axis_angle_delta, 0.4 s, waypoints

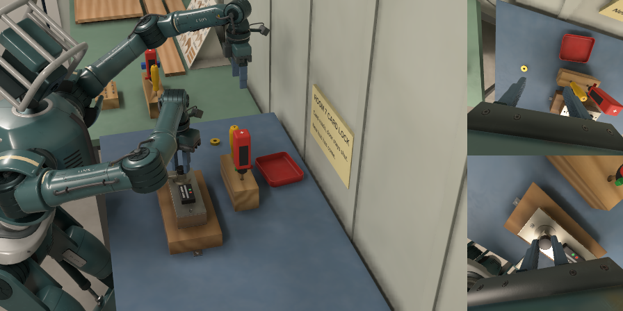R 379 69 969, 0 0 -100, 94 -35 0, 25. L 533 322 1115, 0 0 -100, 31 -95 0, 74. Base. Camera 621 -1318 1932, -6 83 -55, 100 5 -2

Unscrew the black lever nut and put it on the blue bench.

right position: 0.0 0.0 0.5; rotation: 0.00 0.00 1.00 3.0; gripper: 0.0
left position: 0.0 0.0 0.0
base: 0.0 0.0 0.0
